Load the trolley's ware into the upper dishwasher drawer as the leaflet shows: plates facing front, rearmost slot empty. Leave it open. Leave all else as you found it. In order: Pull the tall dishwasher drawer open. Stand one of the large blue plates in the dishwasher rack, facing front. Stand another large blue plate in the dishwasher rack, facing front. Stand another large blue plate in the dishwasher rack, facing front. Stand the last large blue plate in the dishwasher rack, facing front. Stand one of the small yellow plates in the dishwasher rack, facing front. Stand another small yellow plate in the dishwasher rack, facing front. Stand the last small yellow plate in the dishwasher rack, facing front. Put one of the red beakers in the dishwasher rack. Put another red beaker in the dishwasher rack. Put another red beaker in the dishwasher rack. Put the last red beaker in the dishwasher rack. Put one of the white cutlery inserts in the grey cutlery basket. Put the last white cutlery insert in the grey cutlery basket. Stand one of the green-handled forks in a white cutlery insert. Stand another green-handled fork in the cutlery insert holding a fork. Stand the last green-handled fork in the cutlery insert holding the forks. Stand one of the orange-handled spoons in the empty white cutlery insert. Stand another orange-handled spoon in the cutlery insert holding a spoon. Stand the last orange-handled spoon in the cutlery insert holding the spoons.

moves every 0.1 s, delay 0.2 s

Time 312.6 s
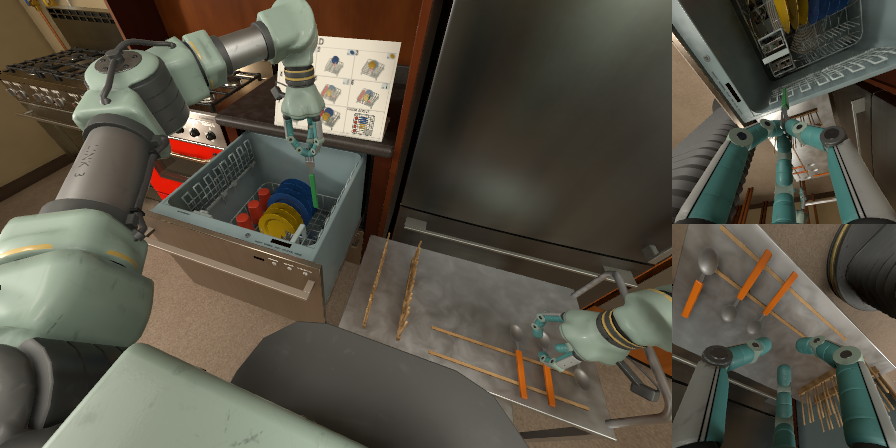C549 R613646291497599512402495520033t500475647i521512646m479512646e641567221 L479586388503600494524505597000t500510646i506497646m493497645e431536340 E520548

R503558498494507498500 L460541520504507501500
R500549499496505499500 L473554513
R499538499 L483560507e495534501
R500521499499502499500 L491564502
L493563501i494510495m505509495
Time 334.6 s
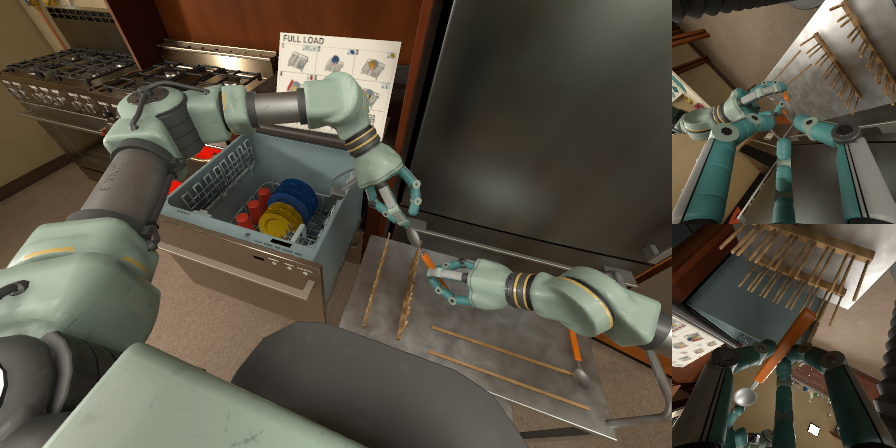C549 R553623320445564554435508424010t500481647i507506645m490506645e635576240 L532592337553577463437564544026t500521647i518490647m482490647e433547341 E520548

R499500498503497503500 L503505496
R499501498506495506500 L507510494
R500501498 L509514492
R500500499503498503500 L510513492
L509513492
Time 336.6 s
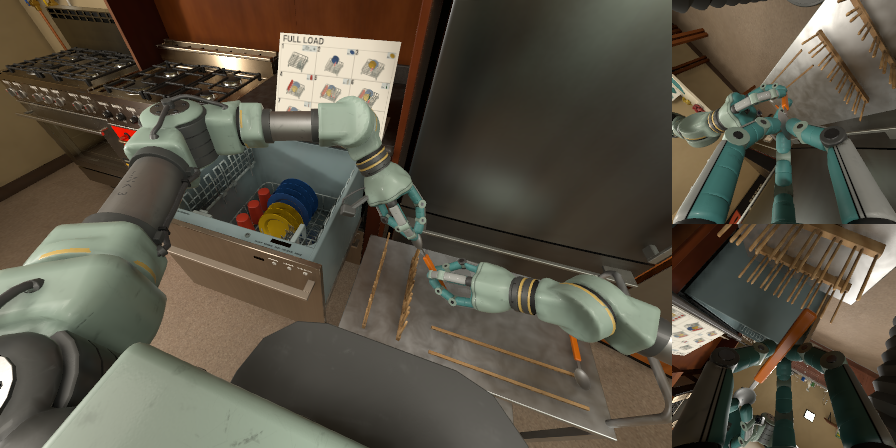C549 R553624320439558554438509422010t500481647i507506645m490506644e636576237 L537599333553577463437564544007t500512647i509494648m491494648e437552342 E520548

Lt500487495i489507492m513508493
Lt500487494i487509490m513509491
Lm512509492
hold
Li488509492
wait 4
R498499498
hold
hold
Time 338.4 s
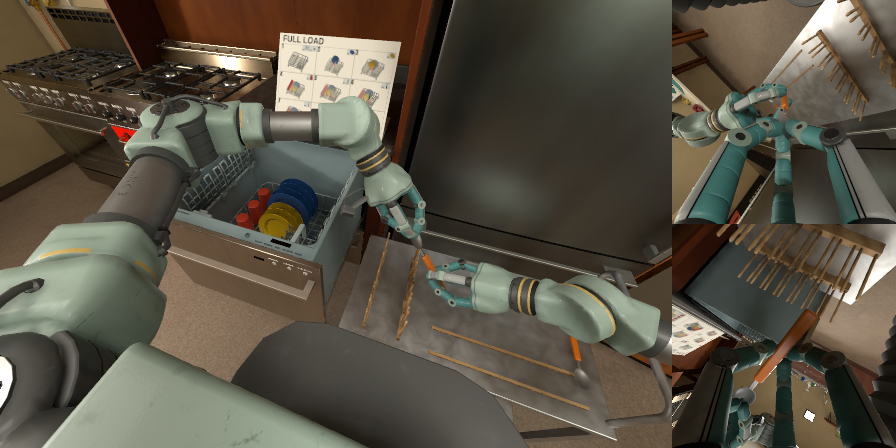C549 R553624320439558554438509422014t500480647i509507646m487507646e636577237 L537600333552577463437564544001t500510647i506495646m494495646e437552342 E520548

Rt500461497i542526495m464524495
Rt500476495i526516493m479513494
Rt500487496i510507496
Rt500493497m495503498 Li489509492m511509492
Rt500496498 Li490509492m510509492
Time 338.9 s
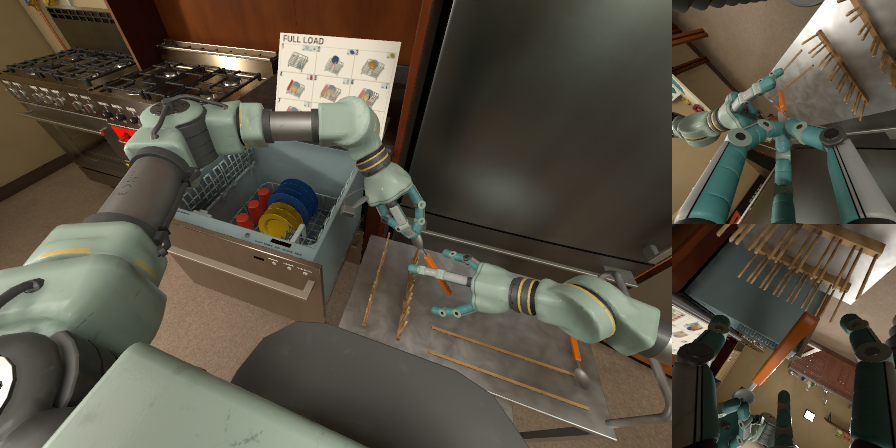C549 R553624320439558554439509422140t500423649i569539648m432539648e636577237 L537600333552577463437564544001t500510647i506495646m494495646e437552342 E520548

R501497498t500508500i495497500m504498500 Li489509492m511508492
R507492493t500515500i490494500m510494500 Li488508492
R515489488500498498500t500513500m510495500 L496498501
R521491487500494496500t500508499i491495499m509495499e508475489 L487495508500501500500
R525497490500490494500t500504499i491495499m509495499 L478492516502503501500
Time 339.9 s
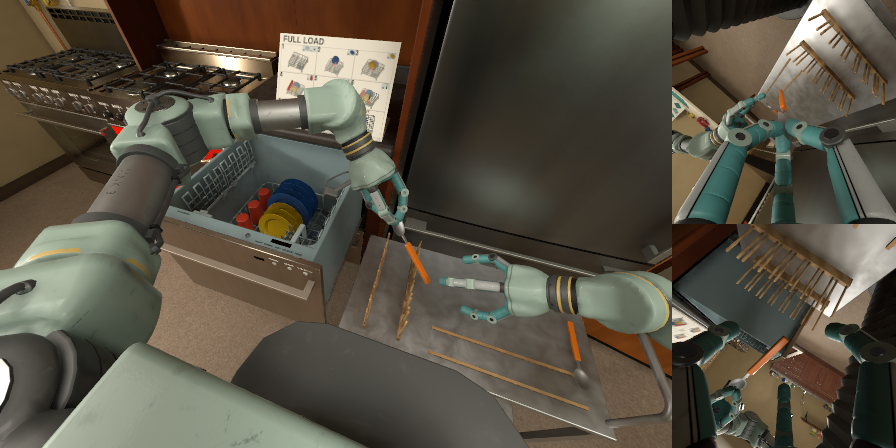C549 R567623315437564544453514413101t500438647i550529647m450529647e640567231 L528597341547580462442560555001t500510647i506495646m494495646e433550341 E520548

R527507497501485490500t500508500i490494495m510494495 L479489520511520504500
R527506497501484490500t500508500i490494491m510494491 L479488520511520504500
R526506497500484489500t500508500i488493487m512493487 L478489520511520504500
R526506497500485489500t500512495i490494490m511494490 L479489519512520503500e508486500
R526507497500485490500t500512492i491495495m510495495 L478490519512519503500
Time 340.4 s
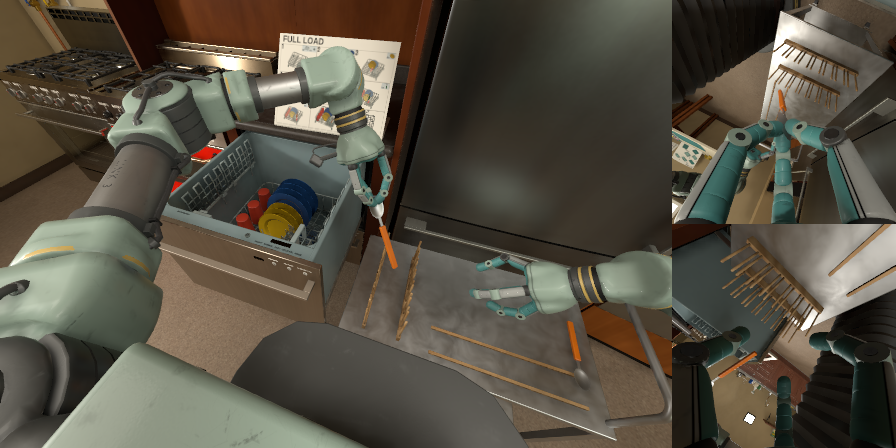C549 R579626314439573530477520405068t500450647i533519640m467519640e639565232 L518592351530589465460545580001t500510647i506495646m494495646e435545342 E520548

R527507497500485490500t500511489i497498499m503498499 L479489519512520503500
R527507496500485490500t500512491i496498500m503498500 L478489520511520504500
R527506497500485489500t500510494 L478489520511520504500
R526507497500485489500t500508497 L476490521511519504500
R526507497500485489500t500498503i498499499m503498499 L473492522511519503500
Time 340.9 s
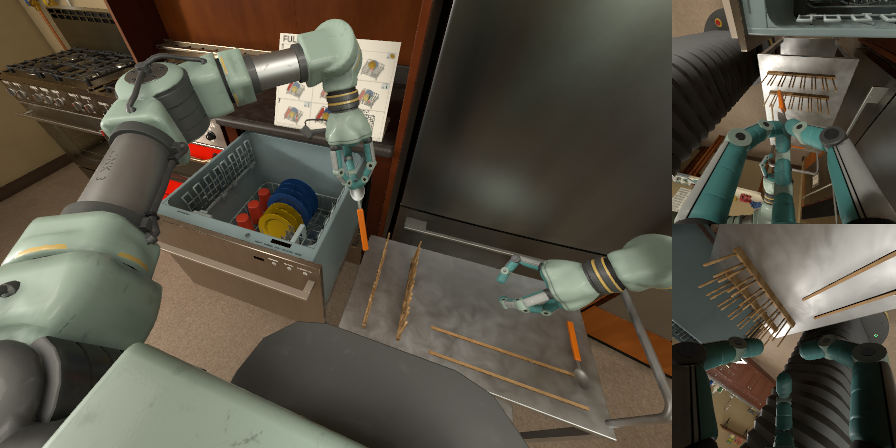C549 R592630312446582517503522403040t500469634i523513633m477513633e639562236 L508588360516595474486528595001t500510647i506495646m494495646e437540341 E520548

R526507497500485490500t500492503i500500499m501500500 L470493524512519503500
R526506497500485490500t500499499i501500500 L465496527512519503500
R526506497500485490500t500506497i501500500 L460499529511519504500
R526506497500485490500m499500500 L454507532510518504500
R526507497501485489500t500504499e496492514 L454517531509516503500
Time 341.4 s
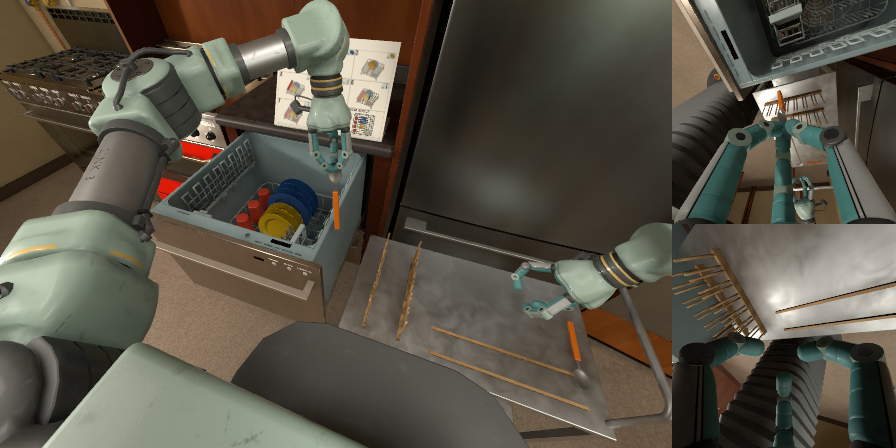C549 R604634311457590505529520406037t500469634i522512632m479512633e638560240 L495586372506599489515511598001t500510647i506495646m494495646e434538340 E520548

R526507497501485489500 L460533526508513502500
R526506496500485489500 L470547518505509501500
R526507496500485490500 L481558510503505501500
R527507496500485490500 L489562505
R527507497500486490500 L493563502
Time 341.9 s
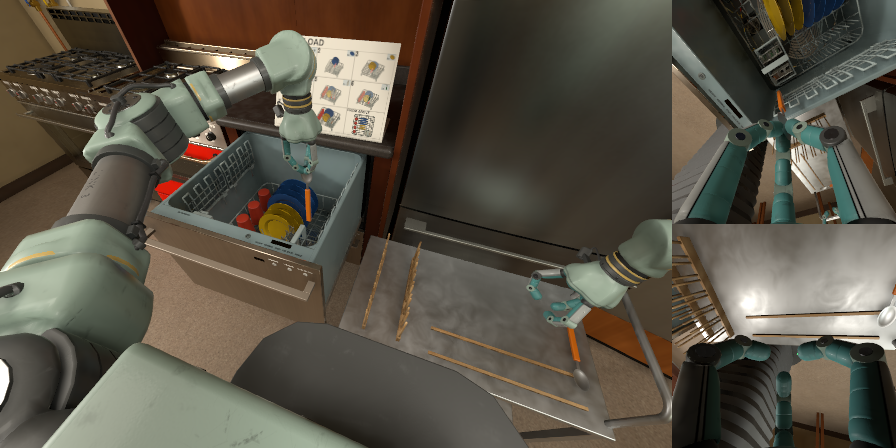C549 R617639309471596497553513416034t500475633i522512632m478512633e637557244 L478600384500600499535501594001t500510647i506495646m494495646e425549339 E520548

R526507497500486490500 L495561500
R526507496500485490500 L495555500
R526507496500485490500 L497548499
R526507496501485489500 L498539499
R526508496501485490500 L499531499
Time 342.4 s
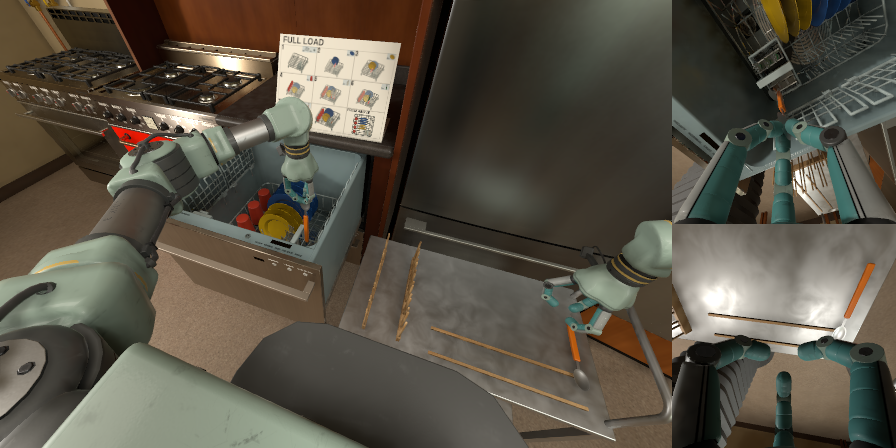C549 R630643308487599492572504431034t500475633i522512632m478512633e636556247 L475627386500600500535500594001t500510647i506495646m494495646e423567338 E520548

R527509495500485490500 L499517499
R528511495500485490500
R529516495500486490500 L500499499
R529522494501487490500
R528530493500489492500
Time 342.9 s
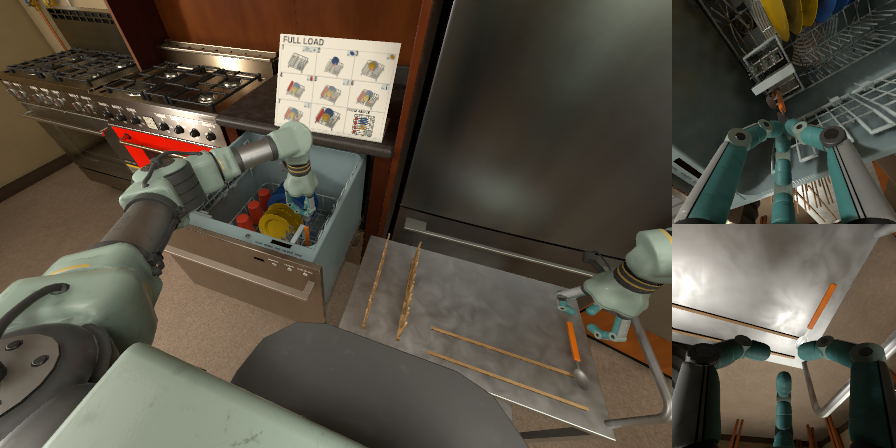C549 R643647306504600492586492449034t500475633i522512632m478512633e636557248 L475638386500600500535500594001t500510647i506495646m494495646e424574336 E520548

R525536492500491494500
R522540493500494496500
R520542492
R517542493
R514539493
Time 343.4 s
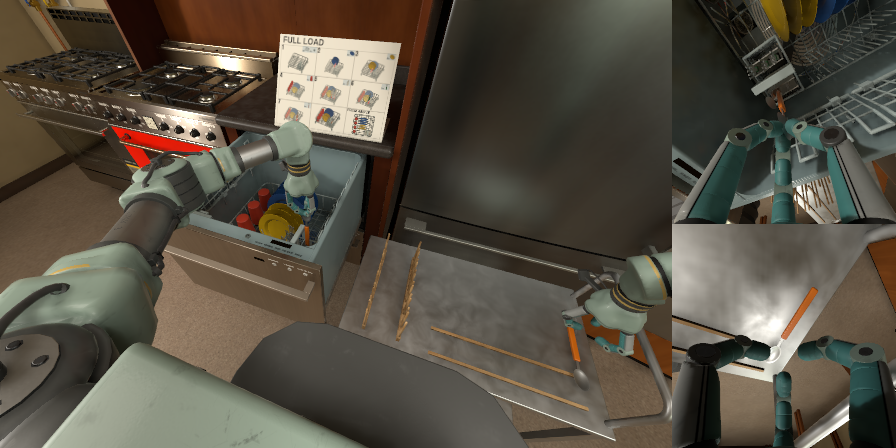C549 R655663304515599493591483462034t500475633i522512632m478512633e634564249 L475638386500600500535500594001t500510647i506495646m494495646e424574336 E520548

R511532494
R508524495
R505513497
R501505499
hold
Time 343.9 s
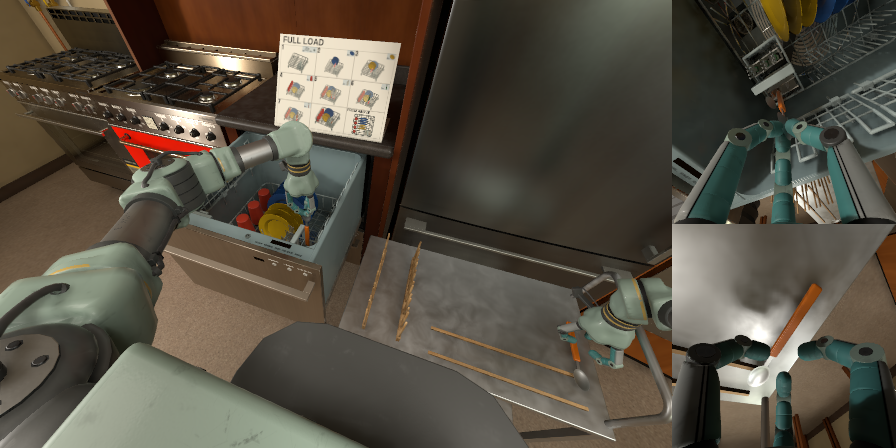C549 R661679301516599493591483463034t500475633i522512632m478512633e630577252 L475637386500600500535500594001t500510647i506495646m494495646e424574336 E520548

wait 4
R499497499
hold
hold
R499498498
hold
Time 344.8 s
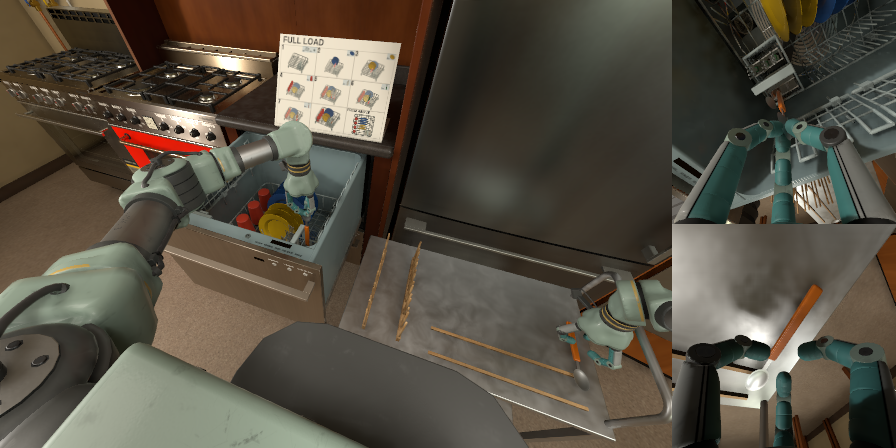C549 R661679301516599493591483463034t500475633i522512632m478512633e629579253 L475637386500600500535500594001t500510647i506495646m494495646e424574336 E520548

hold
R501509497500501500500 L497503496505500497500
R503519496500502500500 L495509494509500495500
R503524495500502500500 L493517494508500495500
R501520497501502499500 L496523496504499497500
R501516497 L499528498502497499500
R501514498 L501531497502494500500
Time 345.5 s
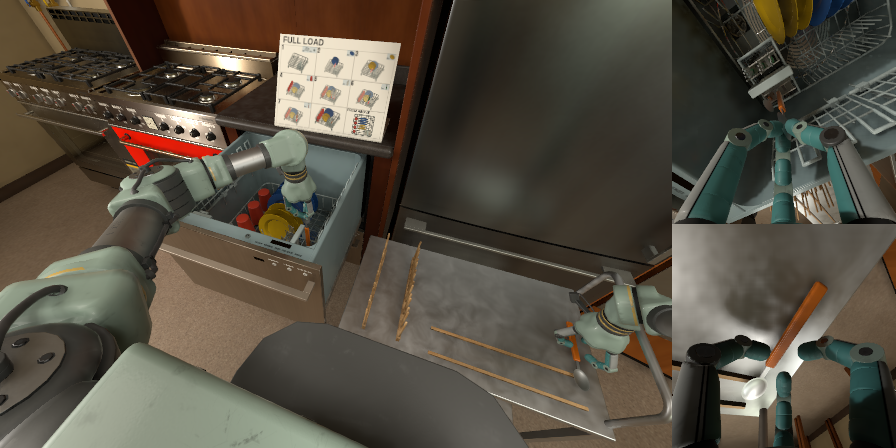C549 R663685300515599493590483461034t500475633i522512632m478512633e626584255 L474640385504600508535491593001t500510647i506495646m494495646e418577334 E520548

R500508499500500500500 L502533495503488501500
R499504498t500502501i497498500m504498500 L502535493504483501500
Rt500502502i496498500 L503536493504483501500
Rt500502502i496498500m504498500 L503535495503486501500
Rt500502502i496498500m505497500 L502533498502491501500e511515498
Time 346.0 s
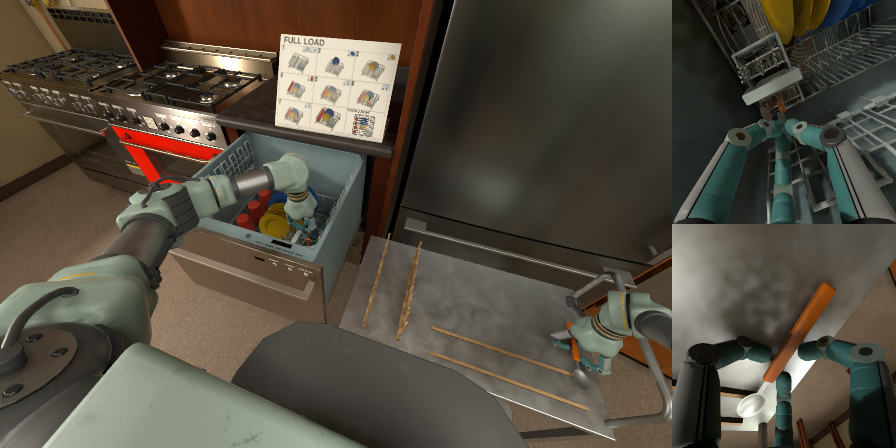C549 R664690301515599494590483460032t500477631i522512632m479512633e623589257 L475655384503599512523488597001t500510647i506495646m494495646e420585332 E520548

Rt500502502i496498500 L500529499501494500500m512508492
Rt500502502i496498500m505497500 L500518500t500492496i492506495m508506495
Rt500497502i496498500m505497500 L500507499500499500500t500499498i500502498m500501498
Ri496497500m501500500 Lt500503500i506498501m495498501
Ri496497500 Lt500503500i506498501m494498501
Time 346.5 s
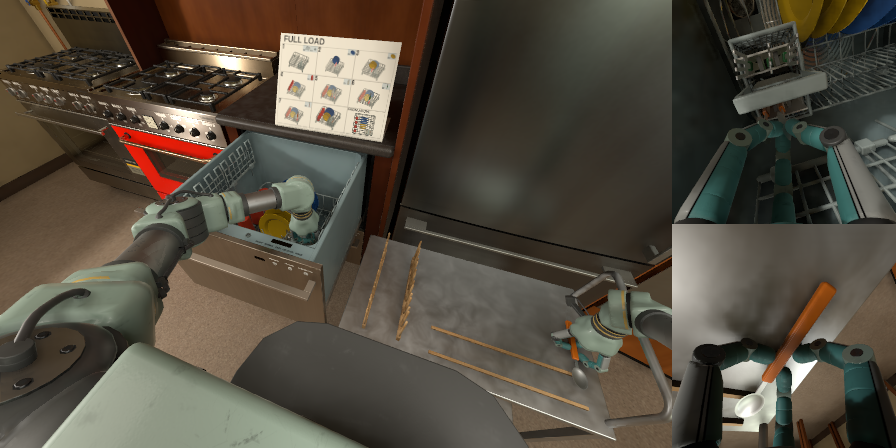C549 R663689301515599494590484460020t500481631i516509633m485509633e624588257 L475669383501599515508485599001t500510647i506495646m494495646e423591330 E520548

Ri496497500 Lt500502500i507498501m494498501
Ri495497499 Li503499500
Ri495497499 Lm499500500
Ri495497499
Ri495496499
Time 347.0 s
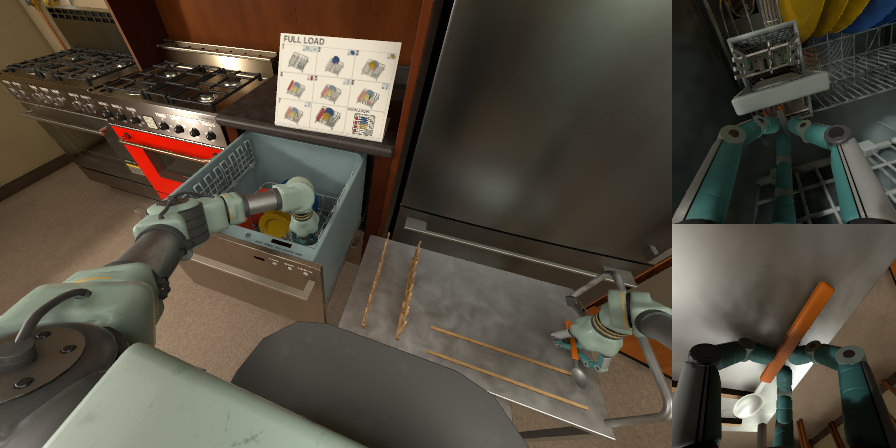C549 R663689301515599494590483460017t500479630i511507633m486509633e623589257 L475669383500599515508485599013t500514647i513493647m488493646e423591330 E520548

Ri495496499
Rt500500502i498498498m502498499
Rt500503500i496496495m505496496
Rt500506499i493495493m508495494
Rt500506499i492494492m508495494 L501498499
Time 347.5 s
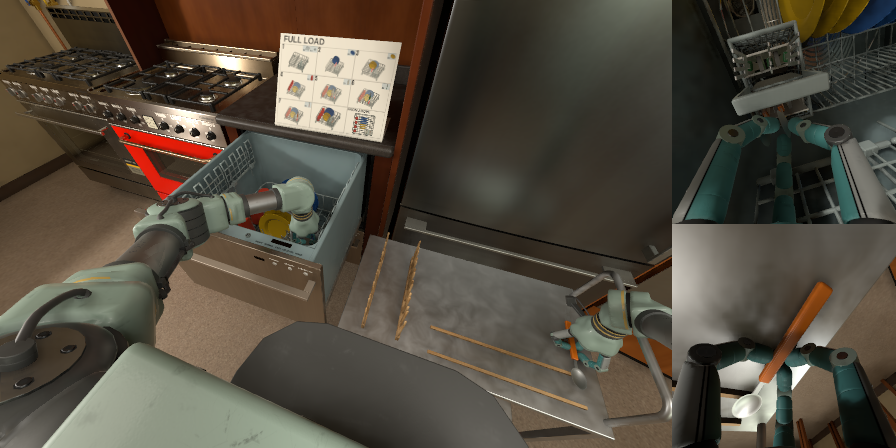C549 R663689301515599494590483460014t500479630i507505634m486508633e624589257 L475669383500599515508485599013t500514647i513493646m488493646e423591330 E520548

Ri492493494m506497497 L502498499
Rt500506499m504497498
Ri494493495
hold
hold
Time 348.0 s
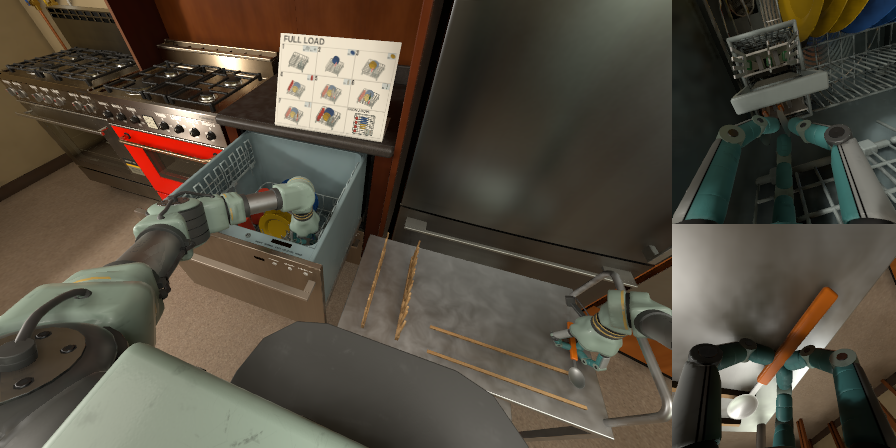C549 R663689301515599494590483460008t500480630i505506632m491505630e623589257 L475669383500599515508485599013t500514647i513493646m488493646e423591330 E520548

R499493497 L500485499
R496484498 L500471499t500505500i504498500m496498500
R486472502i495492494 L501454499t500507500i506497500m494497500
R474463506 L502447498m495497500
R463456508 L502441498
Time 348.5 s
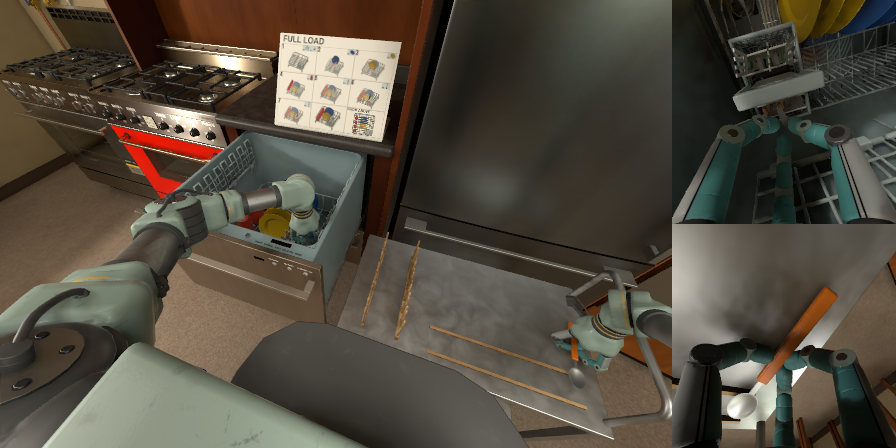C549 R663688300516599493590483460009t500480631i505506632m491505630e625586255 L475665383500599515508485599014t500515647i513493646m487493646e422589330 E520548

R458452510t500507496m503498499 L504438497
R455451511500501501500 L509437494498497499500m497499501
R454452512500503502500 L512438491496495498500m499499500
R452456511499508505500t500507495i495491495e500471510 L518442485492491497500
R450459512499512507500e498477511 L522447481490488495500
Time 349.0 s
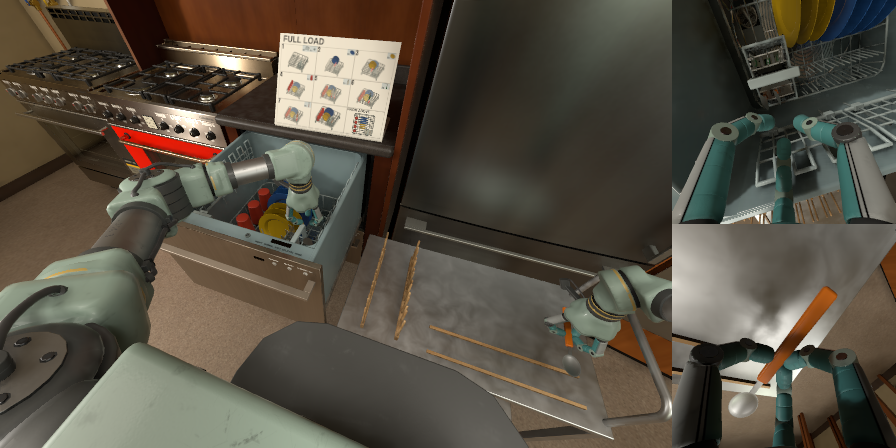C549 R648669305516598493590483460008t500480632i505505632m491505630e633569251 L477640382501599515508485599026t500521647i518490646m482490646e418576334 E520548

R452465510498516510500e496483512 L526456477488486494500
R455471508499518511500 L526464476487484494500
R459476507499519512500 L527468475486484494500
R462481506499520512500 L527472475486483494500
R465484505499520513500i495491494m501497499 L528473475486484493500
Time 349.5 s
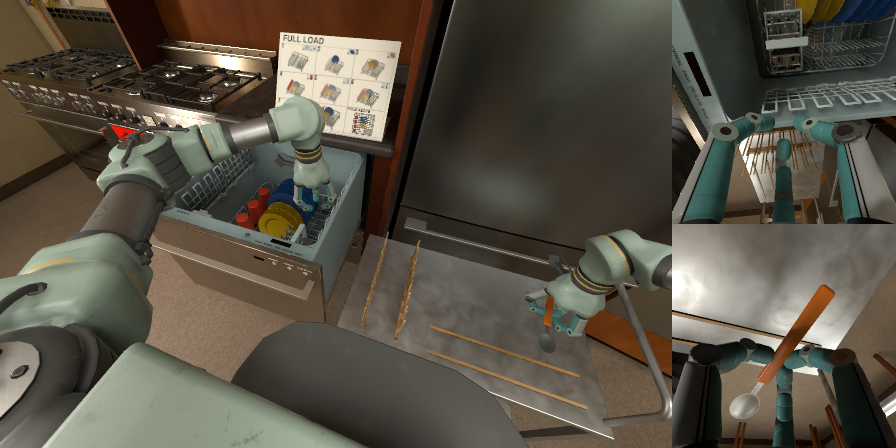C549 R627653309504599490582491444008t500480631i505505632m492505631e633559254 L487618373506600501489500599026t500521647i518490646m482489646e422563338 E520548

R466484505499520513500 L527473475486484493500
R466484505499520512500 L527473475486484493500
R465485505499520512500 L527474474487484494500
R465485504499520512500 L526474475487483494500
R466485504499520512500 L526474475487483493500
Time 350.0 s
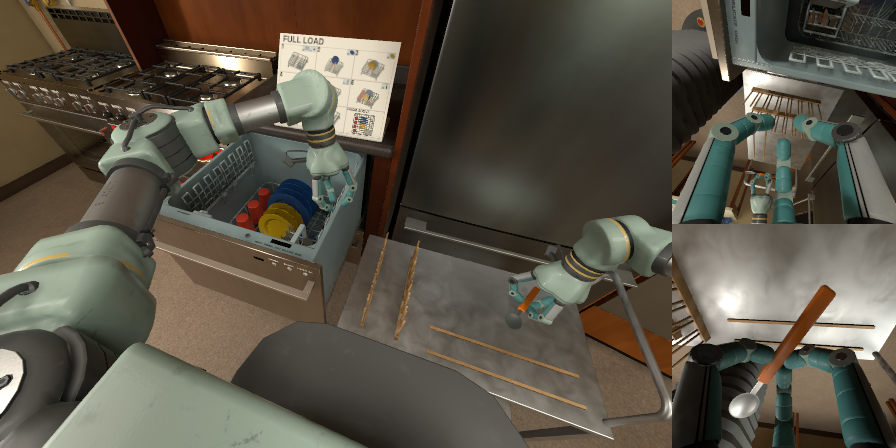C549 R610645313482598491562504421008t500480631i505505632m491505631e633559254 L499606362518597482465523591026t500521647i518490646m482489646e426555340 E520548

R466484504499520512500 L526473475486483493500
R466485504499520512500 L527474474486484493500
R465485505499520512500 L527474474486484493500
R465485505499520512500 L529478474487484493500
R465485504500520512500t500508495i496491494m501498499 L533486473487484493500
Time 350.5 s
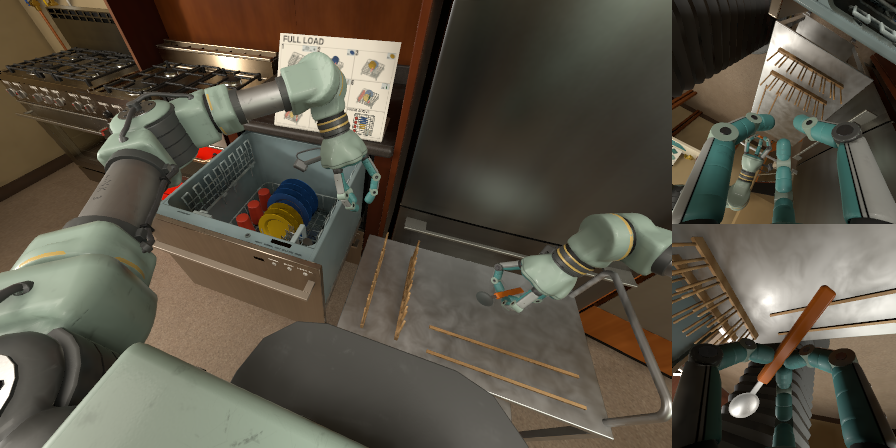C549 R594639315463593498533511406008t500480631i505505632m491505631e634561251 L512594351534589470447545572026t500521647i518490646m482489646e428551340 E520548

R466485504500520512500 L537497472488485494500
R466485504499520512500 L535507476490488495500
R465485504499520512500 L529511482493492496500
R464485504499520512500 L517509490
R464485504499520512500
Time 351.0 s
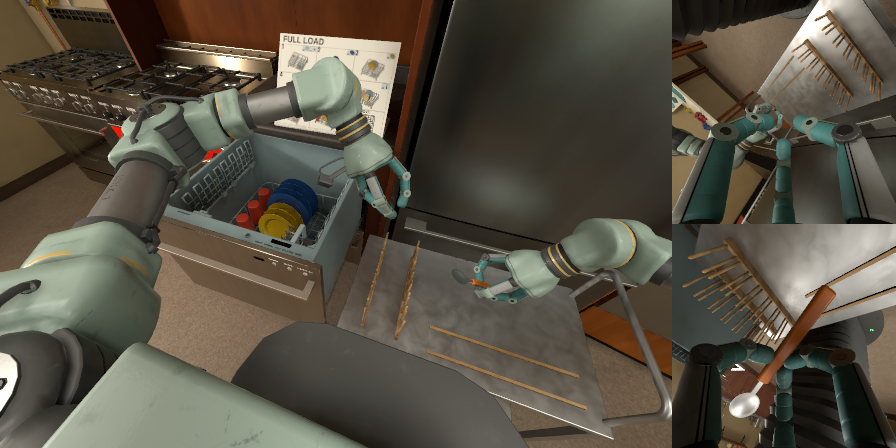C549 R579633318448585511500513401008t500480631i505505632m491505631e635565248 L528590339550579464438561548026t500521647i518490646m482489646e432554341 E520548

R464485504499520513500m500498500e500508497 L500500498
R465485503499520512500e499508499
R465485504500520512500e498508501
R465485504500520512500e497508503
R467487503499518511500
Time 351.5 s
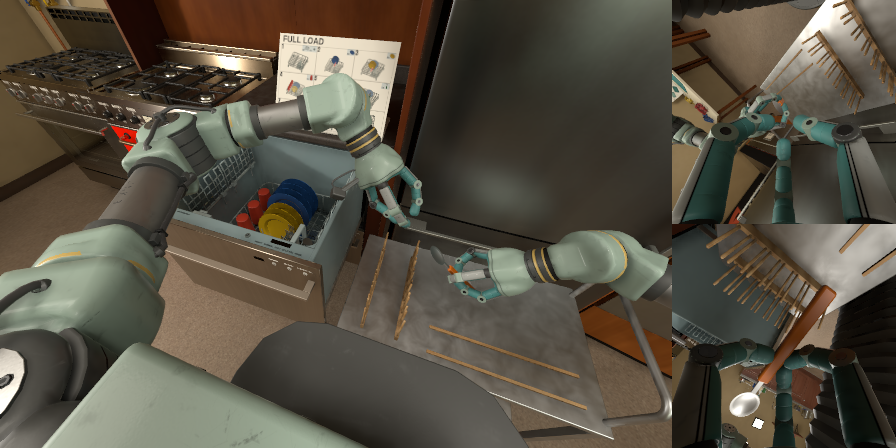C549 R563626321439574527468508406008t500480631i505505632m491505631e635569246 L533592337552577463437564544026t500521647i518490646m482489646e434557341 E520548

R471488502499516510500
R480491501499511507500
R489495500
hold
hold
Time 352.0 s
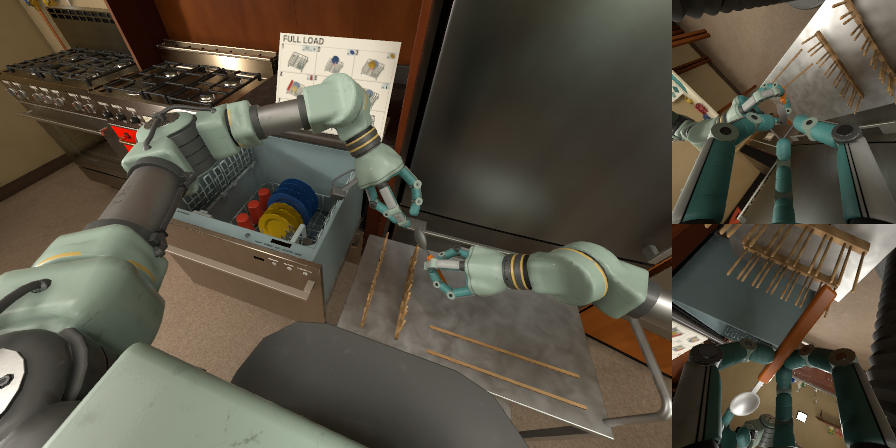C549 R549620323437565543444501417009t500480631i505505632m491505631e634572247 L532592337552577463438564544026t500521647i518490646m482489646e434557341 E520548

hold
hold
hold
R499500499 L498499499
hold
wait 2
